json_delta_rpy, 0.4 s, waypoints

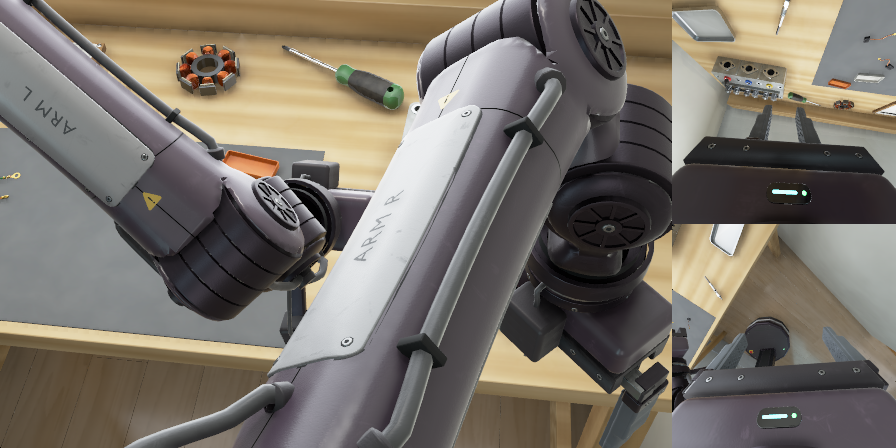R 565 -243 313, 0 0 -100, 0 -100 0, 110. L 592 30 207, 60 39 -69, -63 77 -11, 34. Camera 286 -410 875, 34 51 -79, 80 -60 -4

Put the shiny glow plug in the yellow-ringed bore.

{"right": {"position": {"x": 0.1, "y": 0.1, "z": -0.3}, "rotation": {"roll": -0.1, "pitch": 0.0, "yaw": 0.0}}, "left": {"position": {"x": 4.1, "y": -33.0, "z": -14.3}, "rotation": {"roll": 6.7, "pitch": 2.2, "yaw": -15.5}}}
